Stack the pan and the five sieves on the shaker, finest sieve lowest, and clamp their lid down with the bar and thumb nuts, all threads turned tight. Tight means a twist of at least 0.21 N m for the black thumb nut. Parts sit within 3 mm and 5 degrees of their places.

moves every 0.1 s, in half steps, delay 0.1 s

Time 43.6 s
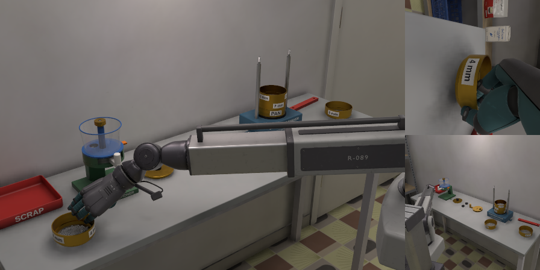C526 R428686504443574535448500414000t517541621i522554621m504556622r488568619l472576608e493644510

R500478502
hold
hold
R523482511500500498500
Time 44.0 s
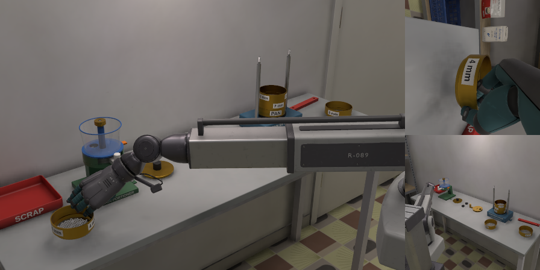C526 R428682504443574535448500414000t517541621i522554621m504556622r488568619l472576608e493640510

R547462521498500498500
R574456536498502498500
R593460548498502496500
R601466554496502494500
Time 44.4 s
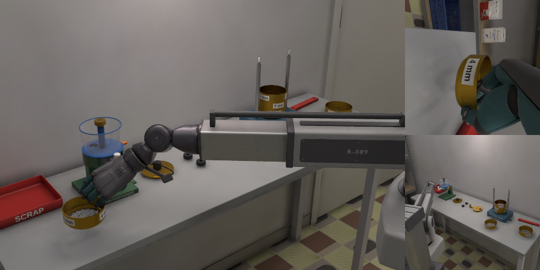C526 R438675508444575534448500415000t517541621i522554621m504556622r488568619l472576608e502634513

R600470560496502494500
R598472564496504492500
R596470568496506492500
R593472572498506492500
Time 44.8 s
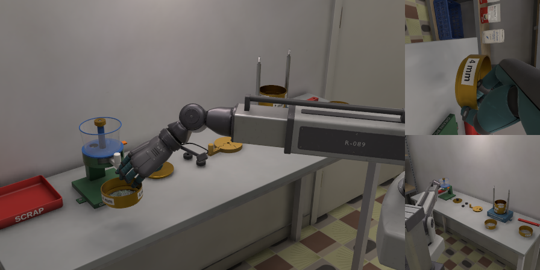C526 R460668520447578533447500415000t517541621i522554621m504556622r488568619l472576608e523628523

R589474577496508492500
R583474583495510490500
R581474587495510490500
R578474589494512492500
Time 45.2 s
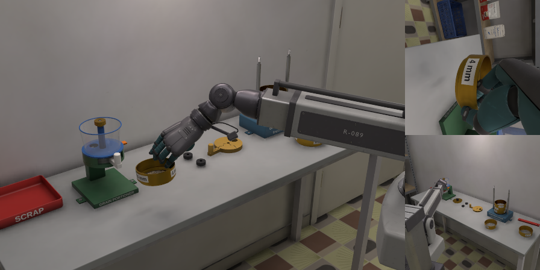C526 R480663536453582533442500418000t517541621i522554621m504556622r488568619l472576608e540621535

R576474592494514492500
R574476594496514492500
R574476594496516492500
R574478594496518492500
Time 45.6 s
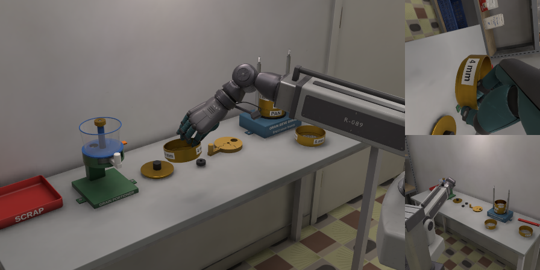C526 R497657555460585533435500424000t517541621i522554621m504556622r488568619l472576608e554616549

R574480596496520492500
R574480596496520494500
R574480594496522496500
R576482592498524496500
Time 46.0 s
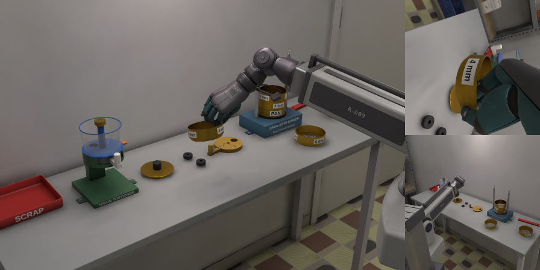C526 R514653575468588535426500433000t517541621i522554621m504556622r488568619l472576608e566611562

R580484591498524496500
R580484591498526496500
R580486589498528496500
R581486587498528498500
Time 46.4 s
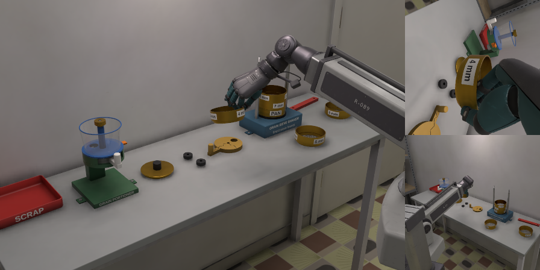C526 R532649594477590538415500447000t517541621i522554621m504555622r488568619l472576608e580608574

R583488587500530498500
R585490585500532498500
R587492583500532498500
R587494583500534498500
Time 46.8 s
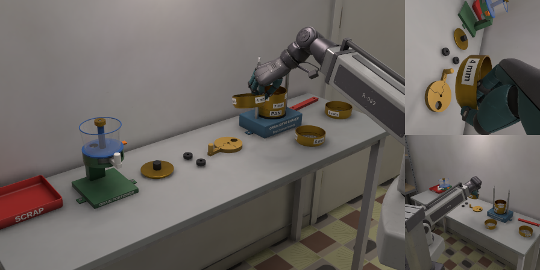C526 R550646612486590540406500467000t517541621i522554621m504555622r488568619l472576608e594606583

R587494581502538500500
R585496579504540500500
R579498575506542498500
R562502568512544497500
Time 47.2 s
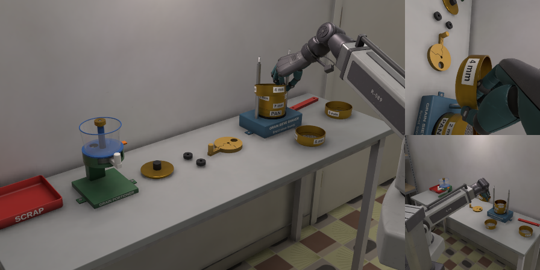C526 R570645629497590543400500493000t517541621i522554621m504555622r488568619l472576608e607605590

R544504559516544497500
R521504549520542497500
R501506542524540495500
R478512539525536490500
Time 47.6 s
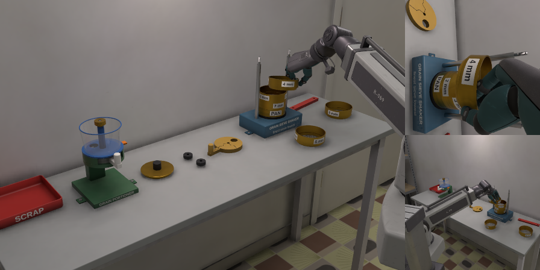C526 R581646642514586550403501525000t517541621i522554621m504555622r488568619l472576608e609607590

R462516540525532488500
R456520539522524493500
R460520537514514495500
R475512524
